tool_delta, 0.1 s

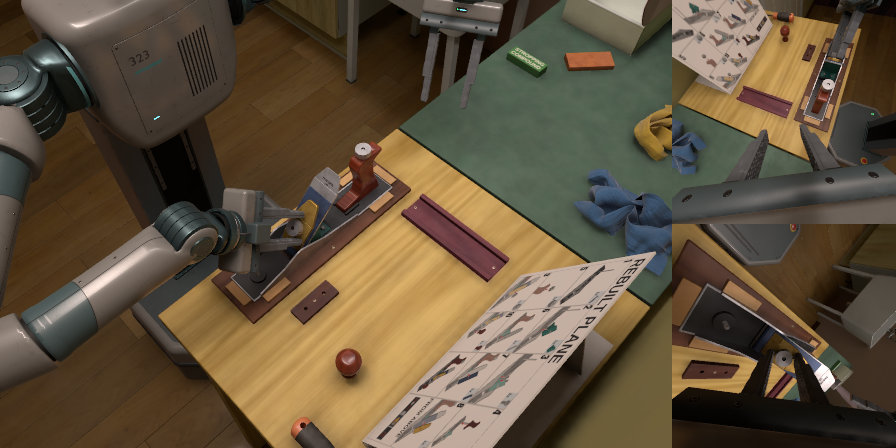R -97 883 580, 51 71 49, 11 -62 78, 38. L 174 766 779, -14 86 -48, -96 0 27, 58. Base. Camera 959, -2 83 55, 100 3 0

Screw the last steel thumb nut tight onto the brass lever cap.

R500500499499500442500 L500500500 B500500500
